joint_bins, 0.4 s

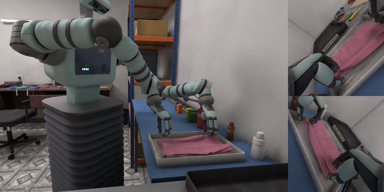R joints 108 3 -112 86 94 -89 164, 440 81 50, 0 0 -100, 92 -39 0, 23, tips 12 22 104, 17 57 105, 4 58 105. L joints 37 31 -12 83 76 -86 0, 574 220 46, 0 0 -100, -73 68 0, 24, tips 12 -21 104, 18 -58 105, 3 -58 105. Torso joints 242. Base. Camera 735 -409 308, -62 76 -19, 78 63 1

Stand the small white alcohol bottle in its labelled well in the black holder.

138 133 134 135 137 124 128 96 128 125 128 128 131 128 128 130 128 128 137 130 142 139 116 141 99 128 130 128 128 127 128 128 125 128 128 128 128 128
